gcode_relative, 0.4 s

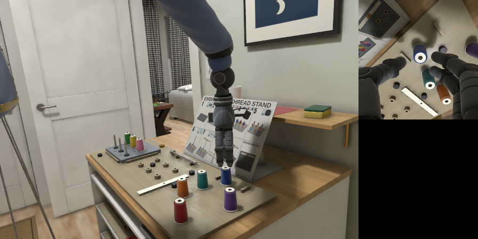R 800 -435 109, -1 0 -100, -60 -80 1, 45, tips 0 -34 176, 15 33 178, -15 33 178. Camera 344 -1099 422, 40 89 -21, 90 -42 -8

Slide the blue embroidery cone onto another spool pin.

G91 G1 X0.1 Y0.1 Z-2.4 A0.0 B0.0 C0.0 S45.1
